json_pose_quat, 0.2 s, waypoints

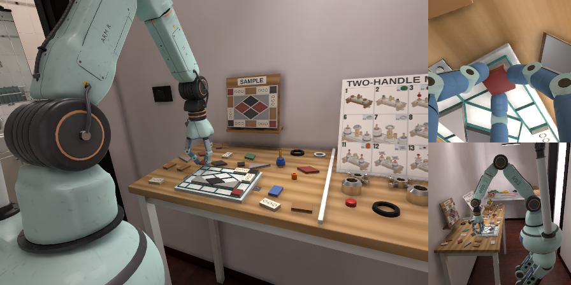R 409 14 43, 1 0 -100, 50 -87 0, 24, tips 0 -21 147, 14 9 145, -20 11 146. Base. Camera -230 -426 348, 81 49 -30, 49 -87 -11
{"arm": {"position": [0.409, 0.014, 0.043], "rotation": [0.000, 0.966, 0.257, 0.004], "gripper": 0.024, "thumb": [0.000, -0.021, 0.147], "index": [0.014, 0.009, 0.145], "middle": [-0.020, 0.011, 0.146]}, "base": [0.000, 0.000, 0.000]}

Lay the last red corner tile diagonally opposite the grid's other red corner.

{"arm": {"position": [0.412, 0.011, 0.038], "rotation": [-0.004, 0.962, 0.274, 0.006], "gripper": 0.010, "thumb": [0.000, -0.011, 0.142], "index": [0.006, 0.004, 0.142], "middle": [-0.009, 0.001, 0.139]}}
